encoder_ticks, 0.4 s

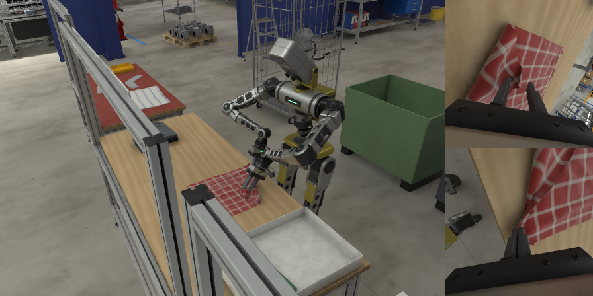R joints 54 42 -110 132 -160 85 19, 265 -139 825, 34 -4 -94, 93 -10 34, 2. L joints 72 19 -116 106 -160 72 16, 441 30 850, 64 -7 -76, 76 -8 64, 34. Torso joints 481. Base. Camera 1315 1222 1977, -45 -73 -51, -83 55 -6
2658,2530,791,3553,224,3018,2269,2,2865,2267,727,3251,225,2868,2236,34,481,0,0,2048

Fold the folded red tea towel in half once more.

2658,2530,792,3553,225,3018,2269,3,2855,2253,729,3194,227,2830,2221,26,481,0,0,2048
